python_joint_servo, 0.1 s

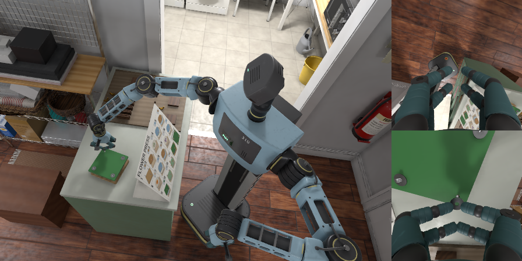R joints 68 58 -103 50 -78 58 -149, 479 -527 897, 0 0 -100, 75 -66 0, 10, tips 19 -12 109, 19 13 109, -19 6 108, -19 -6 107. L joints 115 62 -111 125 -80 85 31, 387 214 1151, -1 0 -100, 87 -50 -1, 15, tips 18 15 131, 19 -16 131, -19 -15 131, -19 16 131. Torso joints 853. Base. Camera 644 253 2142, -42 -38 -83, -77 64 9
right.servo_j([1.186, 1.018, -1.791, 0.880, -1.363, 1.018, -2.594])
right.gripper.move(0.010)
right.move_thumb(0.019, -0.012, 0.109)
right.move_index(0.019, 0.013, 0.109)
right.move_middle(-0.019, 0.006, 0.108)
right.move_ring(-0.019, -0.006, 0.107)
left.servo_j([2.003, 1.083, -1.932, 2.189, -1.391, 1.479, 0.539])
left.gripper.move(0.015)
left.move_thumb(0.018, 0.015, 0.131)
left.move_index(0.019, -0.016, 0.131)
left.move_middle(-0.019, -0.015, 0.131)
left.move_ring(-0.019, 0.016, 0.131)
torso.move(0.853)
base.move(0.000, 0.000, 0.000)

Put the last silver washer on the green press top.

right.servo_j([1.174, 1.002, -1.788, 0.854, -1.354, 1.013, -2.605])
right.gripper.move(0.000)
right.move_thumb(0.019, -0.009, 0.107)
right.move_index(0.019, 0.006, 0.105)
right.move_middle(-0.019, 0.004, 0.106)
right.move_ring(-0.019, -0.004, 0.106)
left.move_thumb(0.018, 0.016, 0.131)
